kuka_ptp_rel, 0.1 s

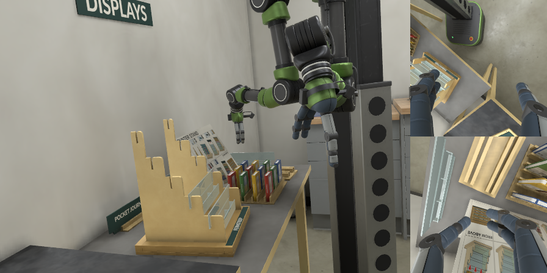R joints 69 -16 112 -18 -66 -147, 170 -533 178, 2 9 -100, 16 98 10, 27, tips 0 -22 146, 12 21 146, -12 21 146. L joints 49 -6 129 -16 -103 -145, 279 458 328, 0 -26 -97, 0 97 -26, 126, tips 0 75 145, 12 -74 147, -12 -74 147. Torso joints 781. Base. Camera 661 1200 504, -18 -97 -16, -97 20 -11

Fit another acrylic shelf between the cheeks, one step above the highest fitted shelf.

R: GRIP(26.5)
SET_base({forward -1.4, left -3.0, turn_left -0.01})
